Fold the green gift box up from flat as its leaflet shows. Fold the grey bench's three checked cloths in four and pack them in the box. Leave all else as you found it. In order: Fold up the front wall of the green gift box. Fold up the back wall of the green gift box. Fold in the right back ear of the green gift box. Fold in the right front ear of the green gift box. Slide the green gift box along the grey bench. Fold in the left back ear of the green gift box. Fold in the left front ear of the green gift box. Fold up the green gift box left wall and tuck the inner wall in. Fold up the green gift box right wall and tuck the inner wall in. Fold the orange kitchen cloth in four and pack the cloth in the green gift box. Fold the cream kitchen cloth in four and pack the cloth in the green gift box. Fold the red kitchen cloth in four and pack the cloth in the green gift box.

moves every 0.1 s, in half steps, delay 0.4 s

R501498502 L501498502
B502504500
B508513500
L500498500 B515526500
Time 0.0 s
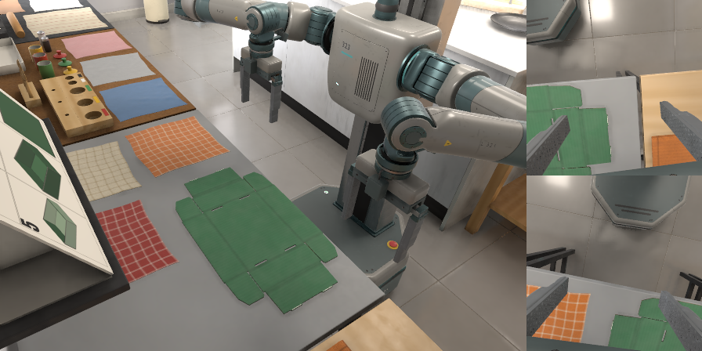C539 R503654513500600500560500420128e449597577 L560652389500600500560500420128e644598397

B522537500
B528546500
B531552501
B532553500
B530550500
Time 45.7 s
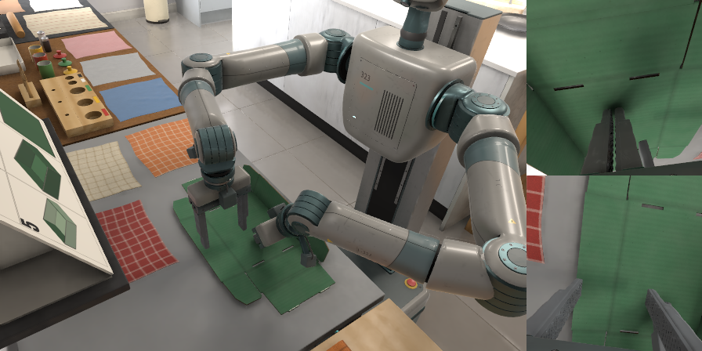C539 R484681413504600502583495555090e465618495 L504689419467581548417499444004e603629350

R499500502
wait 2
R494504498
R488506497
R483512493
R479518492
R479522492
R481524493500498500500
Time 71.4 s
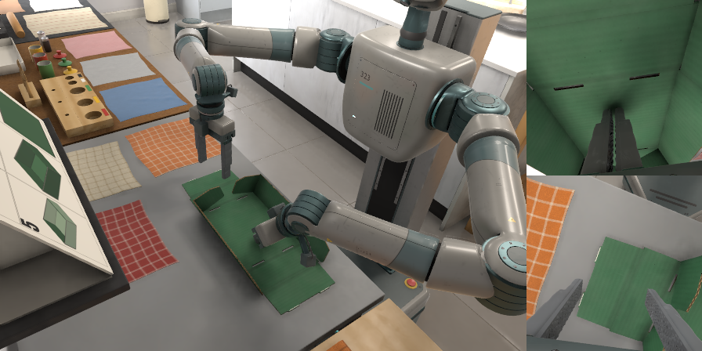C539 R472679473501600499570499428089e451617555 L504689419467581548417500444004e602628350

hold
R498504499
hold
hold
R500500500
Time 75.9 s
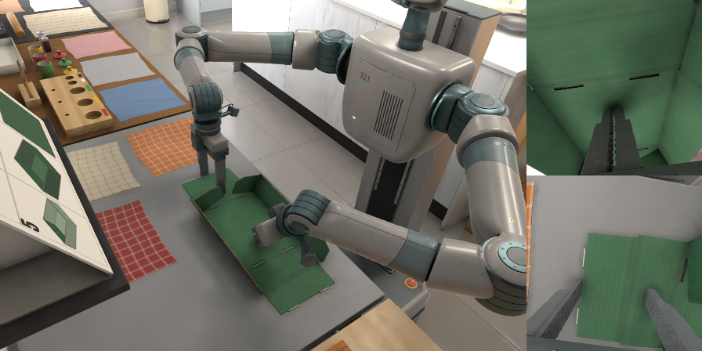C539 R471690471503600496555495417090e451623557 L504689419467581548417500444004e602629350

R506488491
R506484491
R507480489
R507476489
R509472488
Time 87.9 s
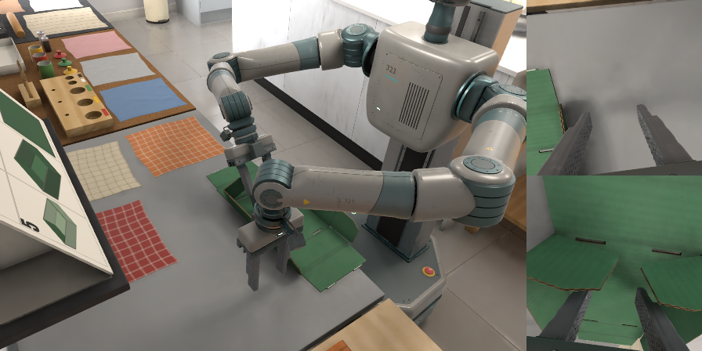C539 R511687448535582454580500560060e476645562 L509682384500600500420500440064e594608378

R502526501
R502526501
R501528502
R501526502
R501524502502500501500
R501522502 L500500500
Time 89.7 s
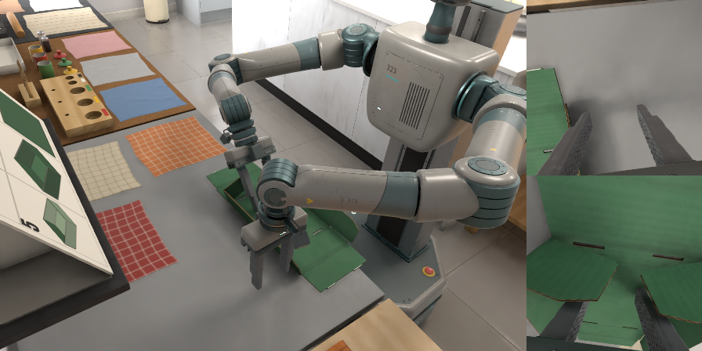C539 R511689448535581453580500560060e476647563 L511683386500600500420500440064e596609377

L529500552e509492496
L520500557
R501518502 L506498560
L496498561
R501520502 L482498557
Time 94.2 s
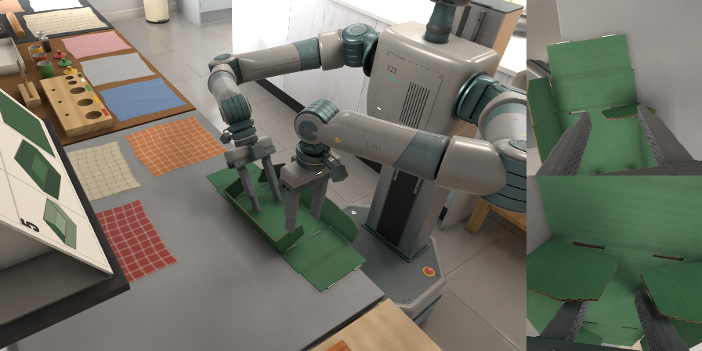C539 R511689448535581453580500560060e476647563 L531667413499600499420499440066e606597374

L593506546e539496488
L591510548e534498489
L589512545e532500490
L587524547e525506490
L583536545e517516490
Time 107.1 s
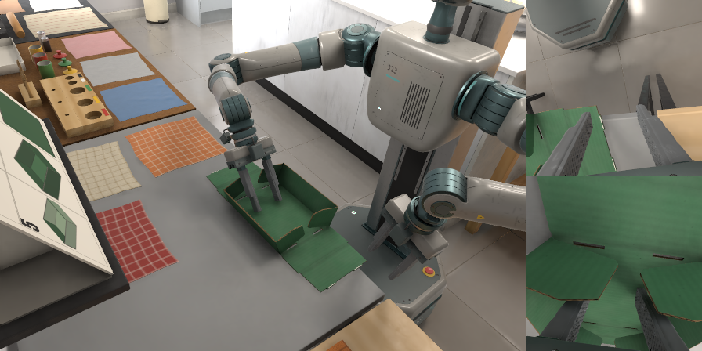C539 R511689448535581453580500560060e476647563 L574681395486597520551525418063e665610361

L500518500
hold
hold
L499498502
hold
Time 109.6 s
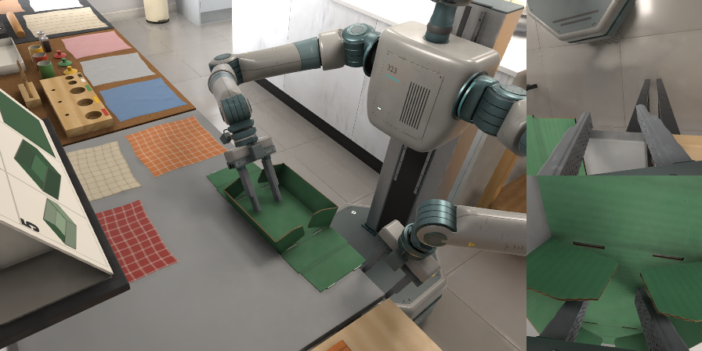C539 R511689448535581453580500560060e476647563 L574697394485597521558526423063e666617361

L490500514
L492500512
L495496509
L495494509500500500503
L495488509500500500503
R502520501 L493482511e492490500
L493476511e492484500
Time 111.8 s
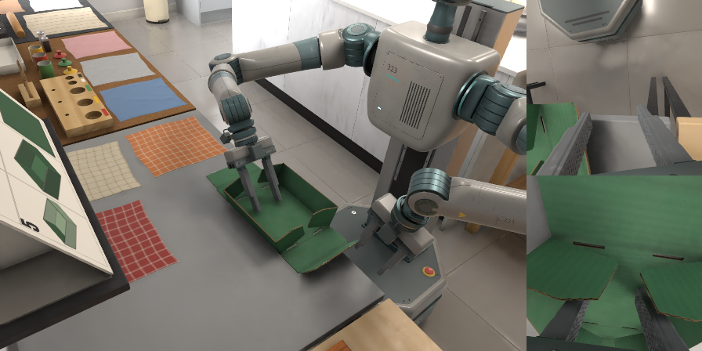C539 R511689448535581453580500560060e476647563 L569684401485597521559526423064e659610361

L493486511
L489474518
L480464528
L476462535
L472464540e455472504
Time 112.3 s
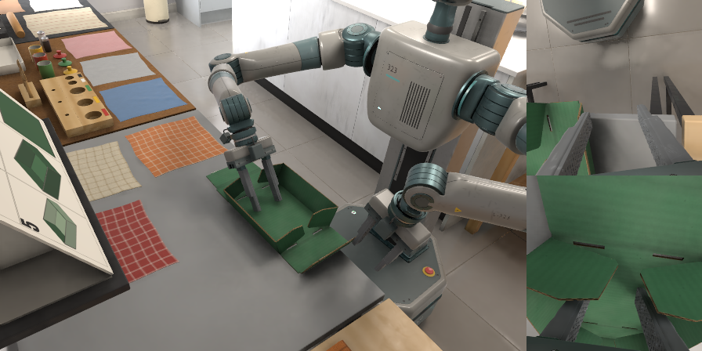C539 R511689448535581453580500560060e476647563 L568683403485597521558526423065e658610361

L470466542
L473470538
L473472536
L473476536
L473480538
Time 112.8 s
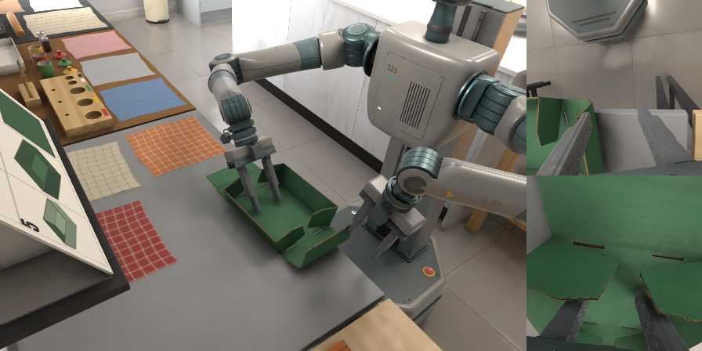C539 R511689448535581453580500560060e476647563 L564676408485597521558526423065e652606361

L470486542
L469490543
L467494545
L467500545e445490510
L468506543e445490512
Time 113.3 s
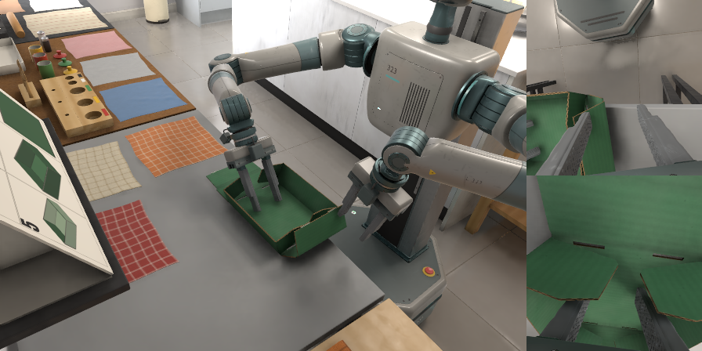C539 R511689448535581453580500560060e476647563 L558671415485597521559526423065e643601362

L470510542
L473514536
L476516533
L481516526
L486514519
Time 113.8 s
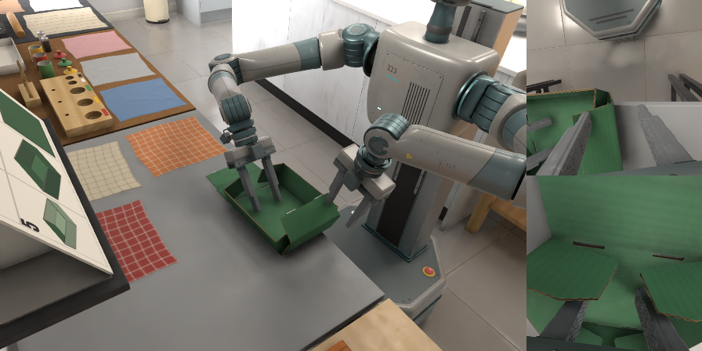C539 R511689448535581453580500560060e476647563 L551670424485597521559526423065e632599364

L493510511
hold
hold
hold
hold
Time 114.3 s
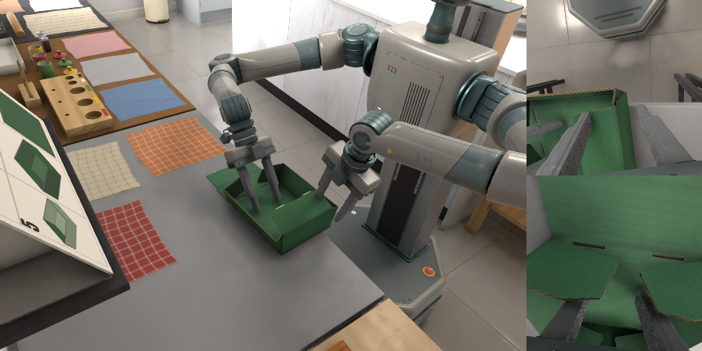C539 R511689448535581453580500560060e476647563 L546672431485597521558526423065e624599366

L493504496
L484504491
L471508484
L465510478498500499497
L460510472
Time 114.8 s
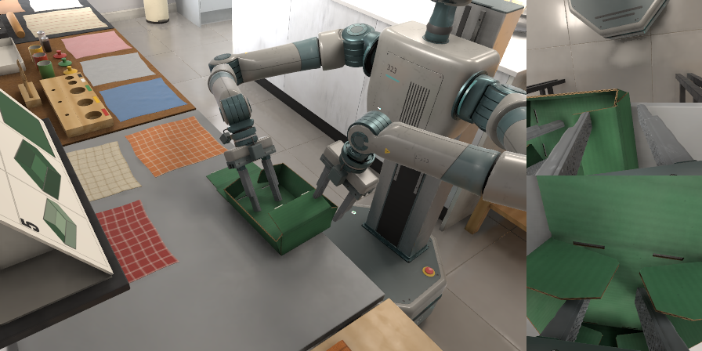C539 R511689448535581453580500560060e476647563 L546673432484596521558526423065e624599366

L458510470498498499497
L457508469
L458510470498498499495e475504508
L465510476
L474512482498498499495
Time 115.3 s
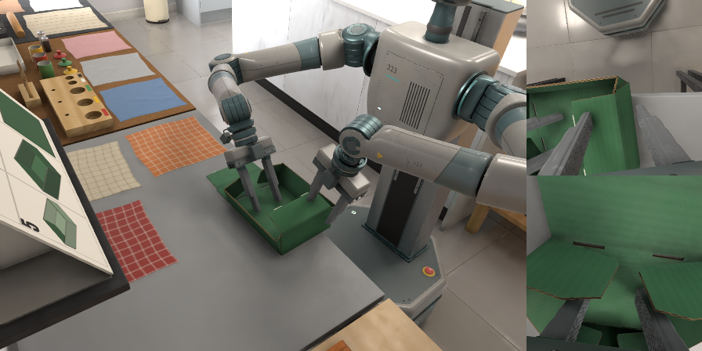C539 R511689448535581453580500560060e476647563 L541674429485596522558526423062e621601367

L482514489498498499500
L488516492498498499496
L493520496496498499500
L495524495493498496496
L498528493489498493500
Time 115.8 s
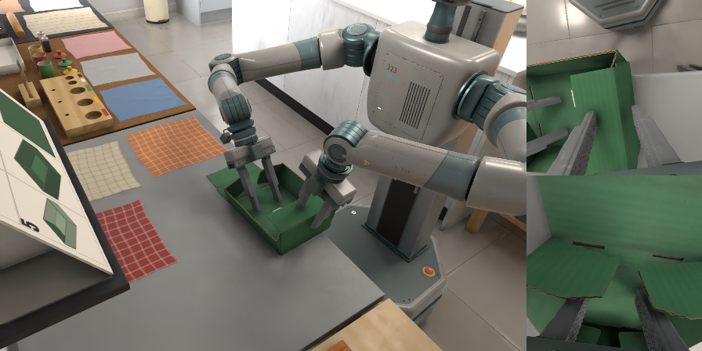C539 R511689448535581453580500560060e476647563 L533674425485596522558527423051e617602368

R502522501 L499532489488498491495
L501536490486498490500
L502542484484498489495
L504546485485498488500
L505550483485498488500
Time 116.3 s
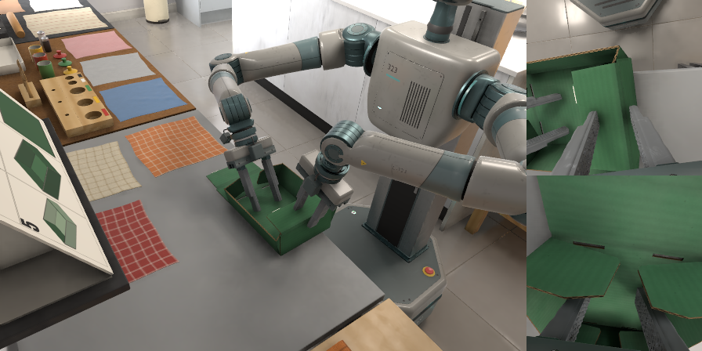C539 R511689448535581453580500560060e476647563 L532675425485597521558526423044e615602369

L505550483487498488500
R502524501
hold
hold
L506538485493498494506
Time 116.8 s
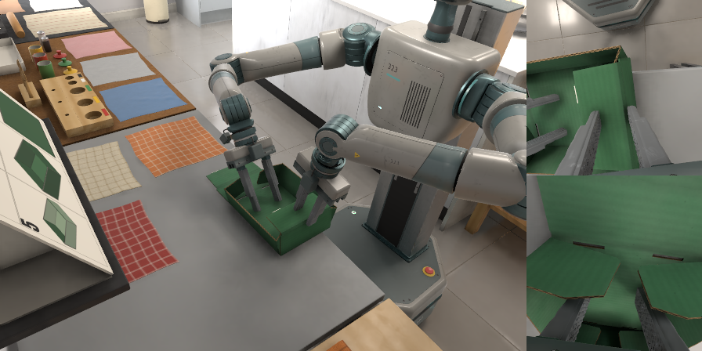C539 R511689448535581453580500560060e476647563 L531674425488598517558521421039e612600370

L508526486495498496513
L505514489498498499500
L504502495500498500506
R502522501 L504496493502498501500
R502520501 L504492495505498504500
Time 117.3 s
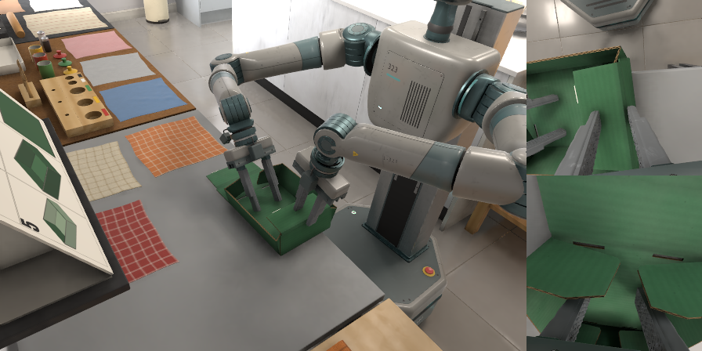C539 R511689448535581453580500560060e476647563 L532675425489598516558520421044e611600370

L506490491505498505500
R502518501 L509492490
L511496489501500502500
R502520501 L511500489502500501497
L509502488e511498497
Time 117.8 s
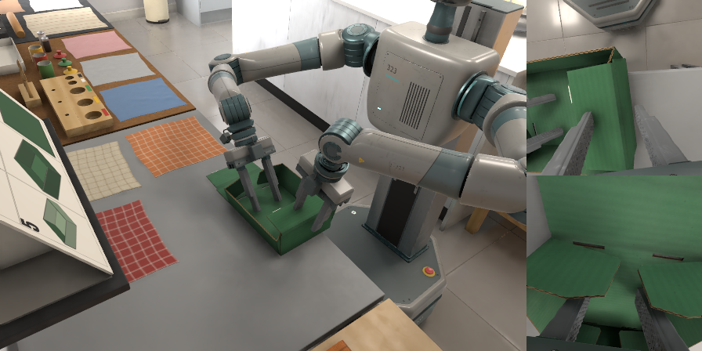C539 R511689448535581453580500560060e476647563 L533674423487597519558523422058e615601369

L509504490
hold
hold
hold
hold
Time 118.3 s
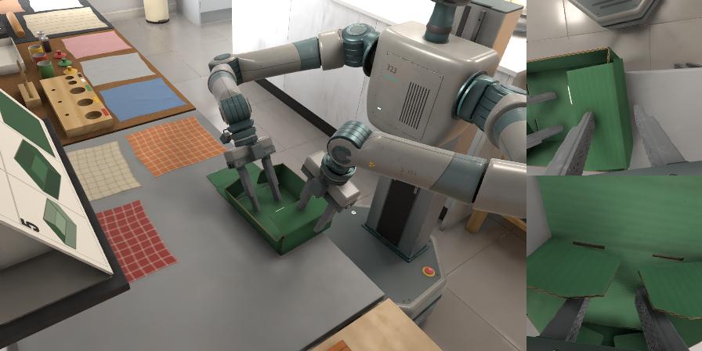C539 R511689448535581453580500560060e476647563 L534673421484596521558527423056e620602367

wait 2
L500504500498500499496
L499506504
L496508507499500498496
L495510509
L495512509
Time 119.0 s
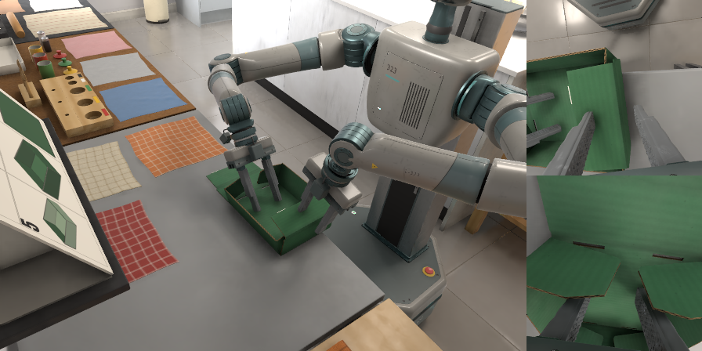C539 R511689448535581453580500560060e476647563 L535673420484596521558527423056e621601367

L496514507500500500495
L496516507
L499520504499500498497
L499522502497500495500
L502526499493500494496
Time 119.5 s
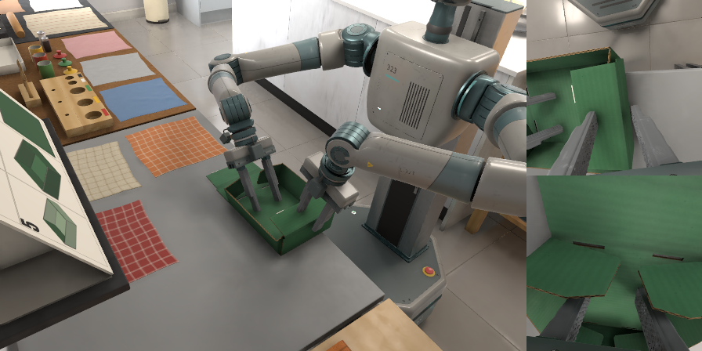C539 R511689448535581453580500560060e476647563 L533674422484596521558526423044e619601367

L505530495490500491500
L506534491488500491496
R501522502 L501500498502500501500
hold
hold
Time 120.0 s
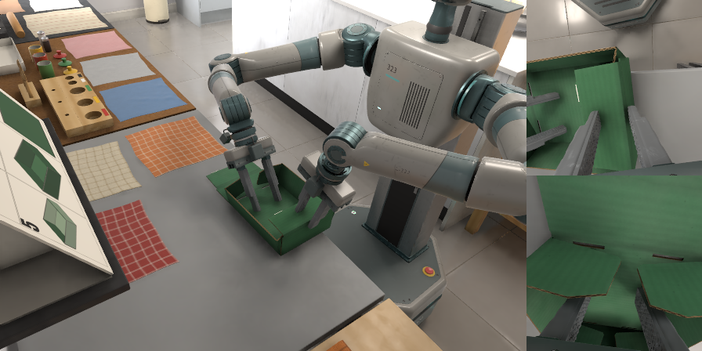C539 R511689448535581453580500560060e476647563 L532675424484596521558527423040e617602368

hold
hold
hold
L504500493496500499511
L508500488497500497519
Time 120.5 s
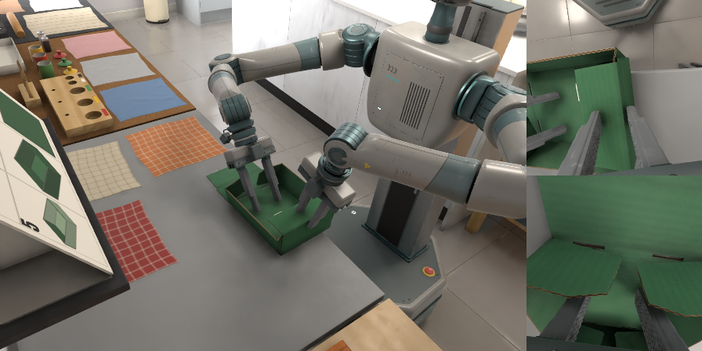C539 R511689448535581453580500560060e476647563 L532675424483596522558528424036e617602368

L511498484
L513500483
L513502483498500499500
L511504484
L507508489
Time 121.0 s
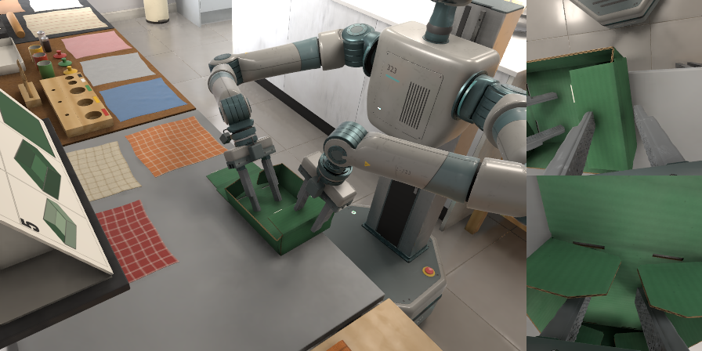C539 R511689448535581453580500560060e476647563 L533674423484597521558526423056e617602368

L506510493498500499503
hold
L503510497
hold
hold
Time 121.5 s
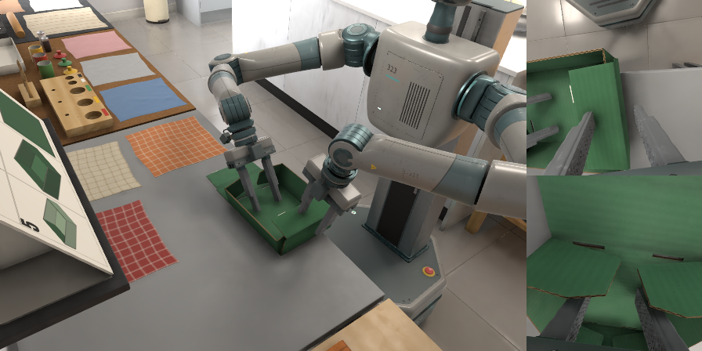C539 R511689448535581453580500560060e476647563 L535674420484597520558526423056e620602367

L501508498499500498500
hold
hold
L501512498
L501514498
L500516500
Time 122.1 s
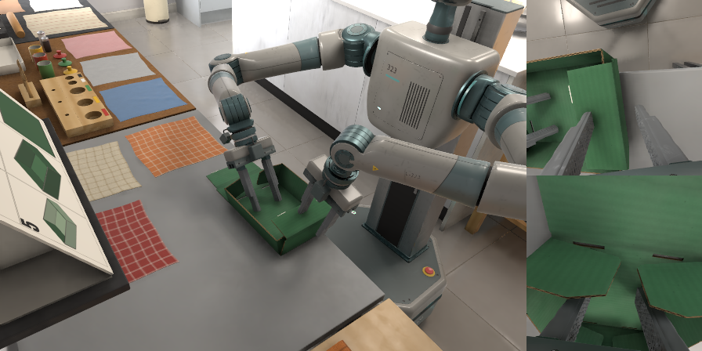C539 R511689448535581453580500560060e476647563 L535674420484597520558526423059e621602366

L501520498
L501522498
L503524497
L503524497
L504526495
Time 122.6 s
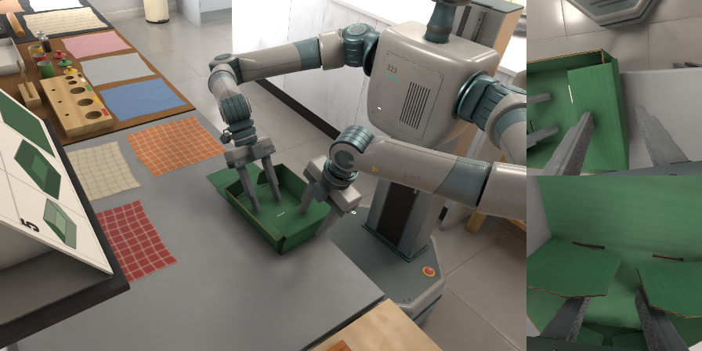C539 R511689448535581453580500560060e476647563 L535675420484596521558527423060e621603366

L504528495
L504524495
L506524493
L506524493495500495497
hold
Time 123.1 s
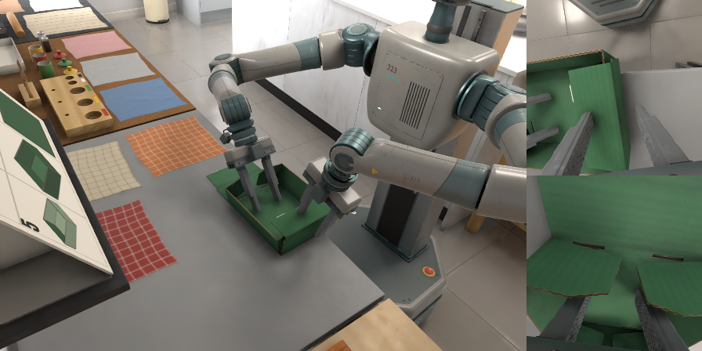C539 R511689448535581453580500560060e476647563 L535676420483596522558528423060e621604366

hold
hold
hold
L505514495
L504506495e486486506
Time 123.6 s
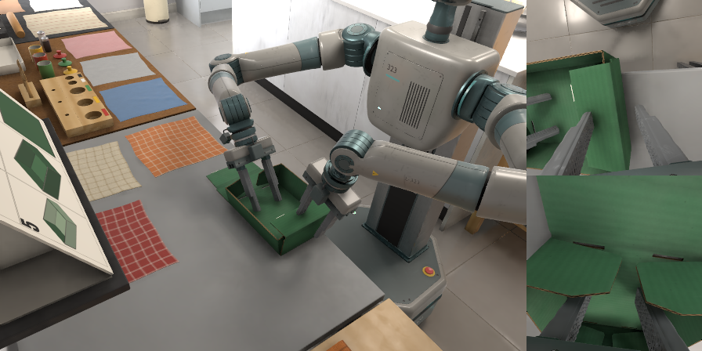C539 R511689448535581453580500560060e476647563 L534676420482596523557529423059e621605366

L503500497
L503494497
R502520501 L502490499
L501488498
L500492500
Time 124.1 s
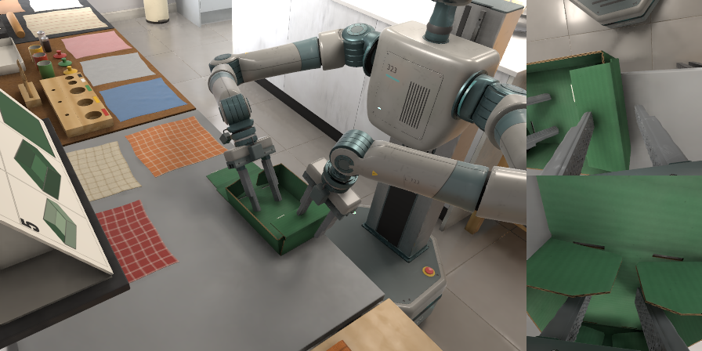C539 R511689448535581453580500560060e476647563 L535676420483596522557528423059e621604366

hold
hold
hold
R501506502503500503500
R499490504507500504505
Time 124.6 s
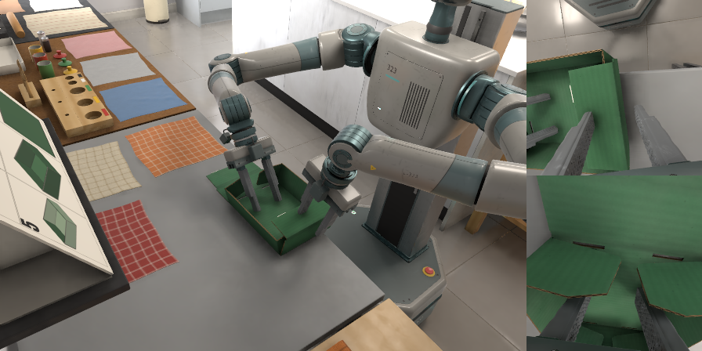C539 R511689448535581453580500560060e476647563 L535674420485597520558525423058e620602367

R495464511512500508500
R489436518517500513505
R484422529521500516500
R482426535522500518506
R481438538528500520500
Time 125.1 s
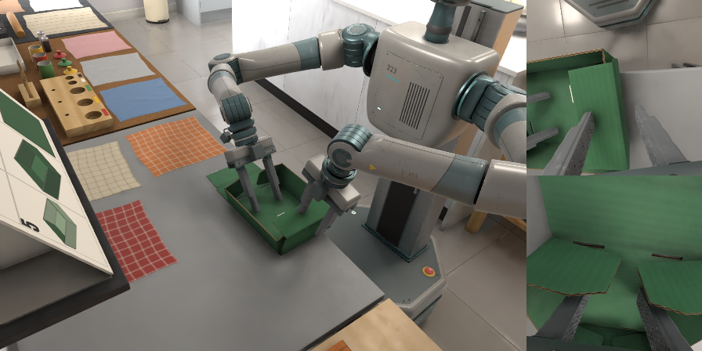C539 R510689449534583455580500560065e476646562 L535674420485597520558525422058e620601367

R482446536531500523506
R485454533534500526500
R485462531536498527505
R485478533536498527500
R481492532534500526500
